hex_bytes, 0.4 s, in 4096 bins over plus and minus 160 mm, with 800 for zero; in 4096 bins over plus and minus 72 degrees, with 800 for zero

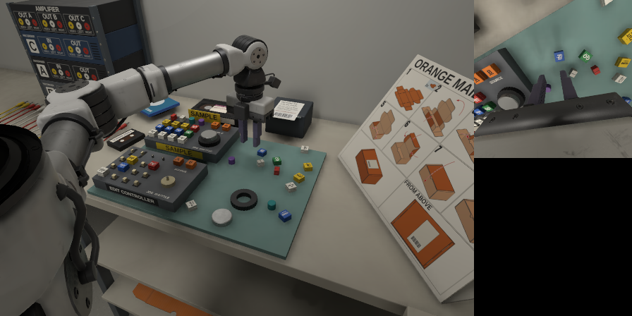R 18 425 695, 0 100 0, 81 0 -59, 29. Base. Camera 470, -2 57 82, 100 4 0

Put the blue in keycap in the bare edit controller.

8F68BF8BE8007F681DBD8800800800
